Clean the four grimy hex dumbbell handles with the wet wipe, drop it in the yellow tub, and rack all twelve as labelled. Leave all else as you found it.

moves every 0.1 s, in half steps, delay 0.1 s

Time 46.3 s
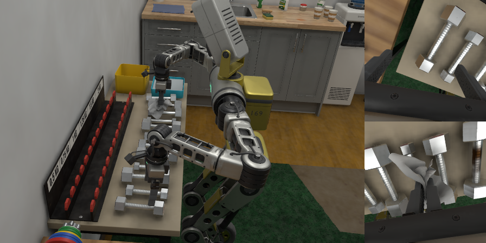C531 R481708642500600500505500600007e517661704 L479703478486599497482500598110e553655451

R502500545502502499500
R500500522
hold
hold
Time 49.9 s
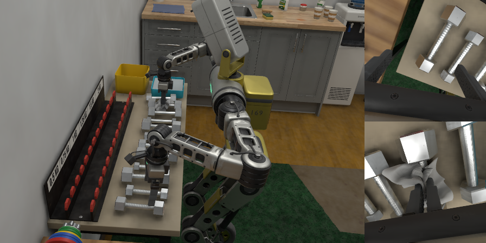C531 R481723669500600500507500600007e541659711 L479703477486599497482500598110e553654451

R541504500
R575504499
R571504498
R518504501
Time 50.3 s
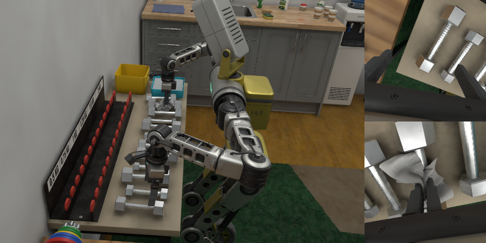C531 R489723669500600500507500600007e545657711 L479703477486599497482500598110e553654451

R458504504
R427504507
R428502504
R456490503
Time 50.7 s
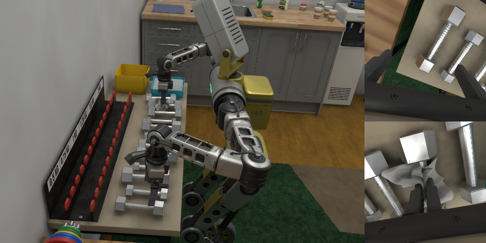C531 R481723669500600500507500600007e541659711 L479703477486599497482500598110e553654451

R484474503
R498450501
R504432500
R505420502
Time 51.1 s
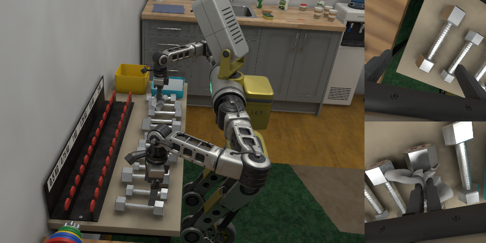C531 R477716669500600500507500600007e537659710 L479703478486599497482500598110e553654451

R502416506
R489428520
R477446533
R476468536
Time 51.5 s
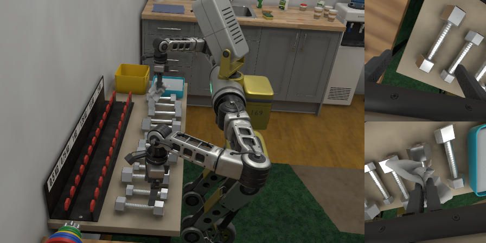C531 R476700672500600500507500600007e537657710 L479703477486599497482500598110e553654451

R482486529
R489498515
R496500506
Re501494502
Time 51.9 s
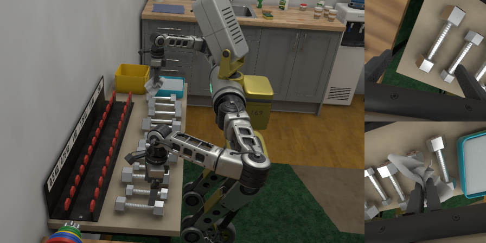C531 R473697677500600500507500600007e536657710 L479703478486599497482500598110e553654451

R500500500
hold
hold
hold
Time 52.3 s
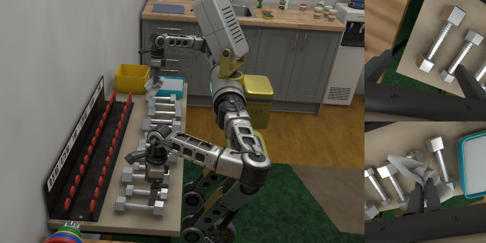C531 R473697677500600500507500600007e536656710 L479703478486599497482500598110e553654451

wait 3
R490498513501502502500
R477496529501504502500
R463492550500506504500
R450490567500508506500
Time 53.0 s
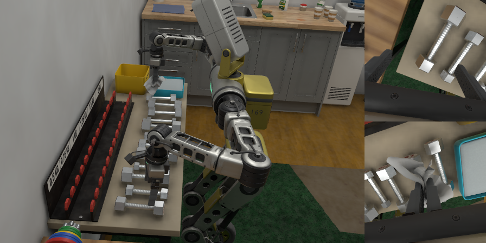C531 R471696680499600500508500600007e535656710 L479703478486599497482500598110e553654451

R441488577500510506500
R439488582502510506500
R438488585503512507500e466494491 Le501500502
R438486585503512507500e461492490
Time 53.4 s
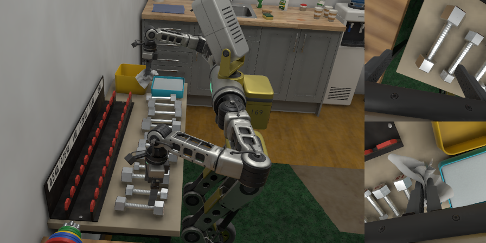C531 R459694696496600500515500599007e530657709 L479703478486599497482500598110e553654451

R436486585503512507500e453494485
R435488584503510507500e447496477
R438488580501510508500e444490476 Le501500502
R447488574503510507500
